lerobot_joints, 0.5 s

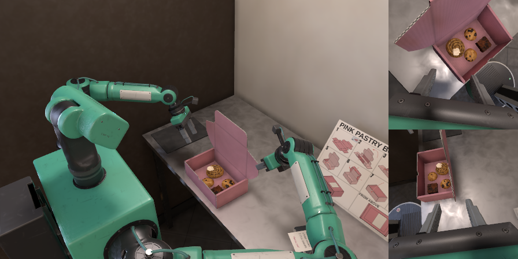R joints 82 33 -81 91 105 -61 -36, 640 -20 238, 3 64 -77, 100 -3 1, 50. L joints 89 74 -96 111 100 -61 -17, 550 346 183, 19 -39 -90, -77 -63 11, 68. Torso joints 656. Base. Camera -16 -638 1083, 41 68 -61, 83 -55 -7
{"right_j1.pos": 82.0, "right_j2.pos": 33.2, "right_j3.pos": -80.8, "right_j4.pos": 91.0, "right_j5.pos": 105.3, "right_j6.pos": -60.9, "right_j7.pos": -36.4, "right_grip.pos": 45, "left_j1.pos": 89.3, "left_j2.pos": 74.1, "left_j3.pos": -95.9, "left_j4.pos": 110.5, "left_j5.pos": 100.4, "left_j6.pos": -61.1, "left_j7.pos": -17.1, "left_grip.pos": 61, "t1.pos": 656.3, "forward.pos": 0.0, "left.pos": 0.0, "turn_left.pos": 0.0}

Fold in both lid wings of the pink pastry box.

{"right_j1.pos": 81.9, "right_j2.pos": 33.2, "right_j3.pos": -80.8, "right_j4.pos": 90.9, "right_j5.pos": 105.3, "right_j6.pos": -60.9, "right_j7.pos": -36.5, "right_grip.pos": 45, "left_j1.pos": 88.7, "left_j2.pos": 72.2, "left_j3.pos": -93.2, "left_j4.pos": 96.1, "left_j5.pos": 117.4, "left_j6.pos": -67.8, "left_j7.pos": -52.8, "left_grip.pos": 61, "t1.pos": 657.3, "forward.pos": 0.0, "left.pos": 0.1, "turn_left.pos": 0.0}
